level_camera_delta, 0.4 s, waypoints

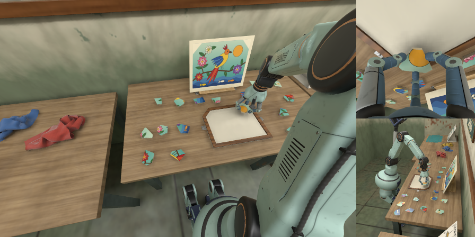R 367 513 435, 5 100 7, -54 -3 84, 45, tips 0 -30 146, 28 15 145, -25 15 145. Base. Head -10 55. Camera 561, 0 82 57, 100 0 0

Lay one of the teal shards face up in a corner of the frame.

R513501500500497498485t500521492i474482486m523486489 B500500500 E500500
